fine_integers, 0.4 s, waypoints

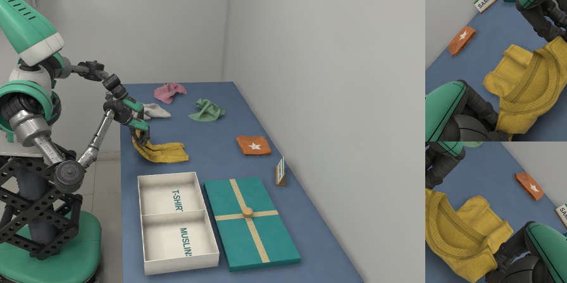R 456 -95 120, 1 0 -100, 94 34 1, 0, tips 15 42 124, 22 53 126, 7 45 122, -13 47 122, -27 49 109. L 442 62 117, -1 0 -100, -96 27 1, 0, tips 15 -39 125, 22 -51 126, 5 -48 126, -12 -47 122, -28 -49 109. Base. Camera 428 -1508 990, 21 83 -52, 98 -20 7
45568,-9538,12028,18007,25667,56,0,1502,4236,12402,2247,5289,12646,661,4467,12223,-1251,4737,12195,-2712,4891,10902,44194,6174,11652,18922,-24990,-141,0,1528,-3926,12494,2162,-5085,12584,455,-4758,12616,-1247,-4717,12186,-2789,-4879,10936,0,0,0

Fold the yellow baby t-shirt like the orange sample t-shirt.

46368,-9414,16184,18847,25144,-11,0,2128,8224,9947,1825,2534,11258,495,3907,11830,-1251,4730,12195,-2704,4887,10903,45901,7297,15784,18928,-24981,-151,0,2114,-8120,10047,1821,-2577,11309,509,-3494,11865,-1247,-4711,12187,-2783,-4875,10936,-8,-1,0
